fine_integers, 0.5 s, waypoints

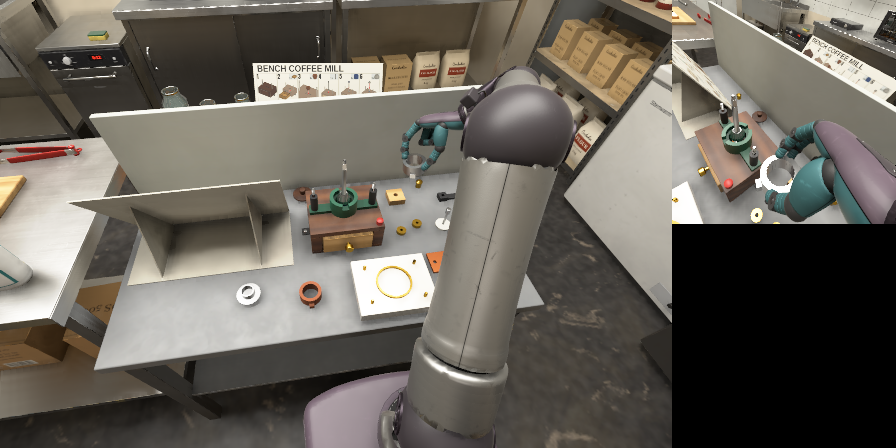R 581 -137 1005, -22 36 -91, 86 51 -1, 42, tips 15 17 124, 24 71 125, 6 78 126, -10 43 56, -22 41 51. Base. Head -9 50. Camera 19 141 1482, 63 -10 -77, -15 -99 0
58052,-13683,100466,-13633,-23816,-2915,4224,1510,1730,12430,2434,7122,12476,584,7787,12555,-1042,4333,5622,-2183,4135,5083,0,0,0,-1555,8725

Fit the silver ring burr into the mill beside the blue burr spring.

60091,2703,105446,-8559,-25686,-1840,2721,1727,4511,11740,2241,6199,12266,628,6078,12051,-1063,4358,5611,-2143,4135,5073,11,0,3,-1553,8725
